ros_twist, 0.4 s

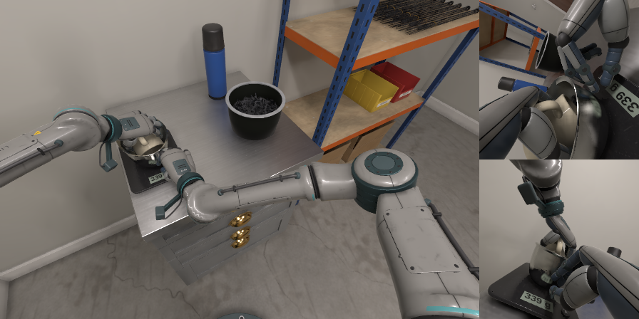R 518 227 60, 45 54 -71, 70 28 65, 6, tips 15 37 122, 23 58 122, 6 58 123, -9 31 78, -18 32 70. L 595 291 80, 40 22 -89, -60 79 -8, 69, tips 15 -4 124, 21 -90 123, 3 -86 123, -13 -87 120, -28 -89 104. Camera 127 2 571, 64 2 -77, 3 -100 0

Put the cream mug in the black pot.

right_twist: {linear: {x: 0.000, y: 0.000, z: 0.000}, angular: {x: 0.00, y: 0.00, z: 0.00}}
right_gripper: {position: 0.006}
right_thumb: {thumb_x: 0.000, thumb_y: 0.000, thumb_z: 0.000}
right_index: {index_x: 0.000, index_y: 0.000, index_z: 0.000}
right_middle: {middle_x: 0.000, middle_y: 0.000, middle_z: 0.000}
right_ring: {ring_x: 0.000, ring_y: 0.000, ring_z: 0.000}
right_little: {little_x: 0.000, little_y: 0.000, little_z: 0.000}
left_twist: {linear: {x: -0.010, y: -0.005, z: -0.020}, angular: {x: -0.33, y: 0.41, z: 0.03}}
left_gripper: {position: 0.054}
left_thumb: {thumb_x: 0.000, thumb_y: 0.000, thumb_z: 0.000}
left_index: {index_x: 0.000, index_y: 0.000, index_z: 0.000}
left_middle: {middle_x: 0.000, middle_y: 0.000, middle_z: 0.000}
left_ring: {ring_x: 0.000, ring_y: 0.000, ring_z: 0.000}
left_little: {little_x: 0.000, little_y: 0.000, little_z: 0.000}
